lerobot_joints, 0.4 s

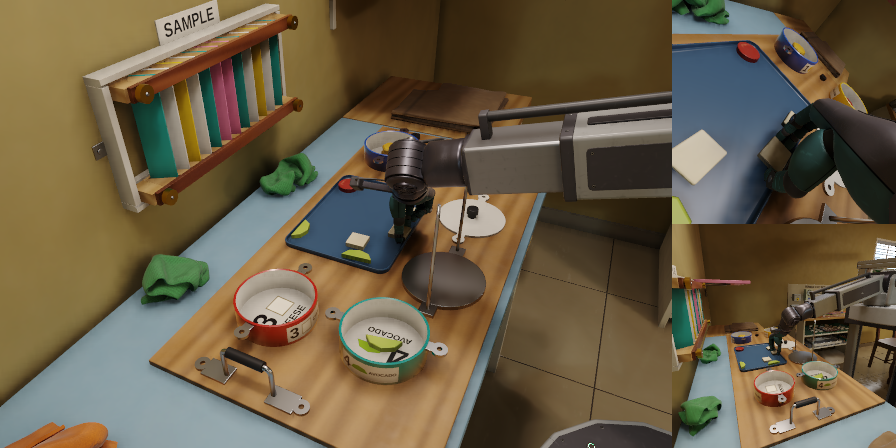R joints 20 74 110 -38 -71 92, 578 -305 31, 0 0 -100, -17 -98 -1, 37, tips 15 17 122, 24 71 123, 6 67 123, -9 32 78, -18 32 70. Torso joints 694. Base. Camera 629 539 640, 8 -81 -58, -100 -8 -2
{"j1.pos": 20.0, "j2.pos": 73.9, "j3.pos": 109.7, "j4.pos": -38.4, "j5.pos": -71.2, "j6.pos": 92.1, "grip.pos": 40, "thumb_x.pos": 15.4, "thumb_y.pos": 16.6, "thumb_z.pos": 122.3, "index_x.pos": 23.5, "index_y.pos": 71.0, "index_z.pos": 122.8, "middle_x.pos": 5.9, "middle_y.pos": 66.9, "middle_z.pos": 122.6, "ring_x.pos": -8.9, "ring_y.pos": 31.6, "ring_z.pos": 78.2, "little_x.pos": -17.8, "little_y.pos": 32.4, "little_z.pos": 69.6, "t1.pos": 694.2, "forward.pos": 0.0, "left.pos": 0.0, "turn_left.pos": 0.0}

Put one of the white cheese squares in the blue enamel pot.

{"j1.pos": 19.9, "j2.pos": 73.8, "j3.pos": 110.2, "j4.pos": -38.7, "j5.pos": -71.2, "j6.pos": 92.3, "grip.pos": 20, "thumb_x.pos": 16.3, "thumb_y.pos": 28.8, "thumb_z.pos": 120.0, "index_x.pos": 23.3, "index_y.pos": 67.3, "index_z.pos": 122.8, "middle_x.pos": 6.1, "middle_y.pos": 62.3, "middle_z.pos": 121.9, "ring_x.pos": -8.9, "ring_y.pos": 30.6, "ring_z.pos": 74.2, "little_x.pos": -16.8, "little_y.pos": 31.4, "little_z.pos": 65.5, "t1.pos": 694.2, "forward.pos": 0.2, "left.pos": 0.0, "turn_left.pos": 0.0}
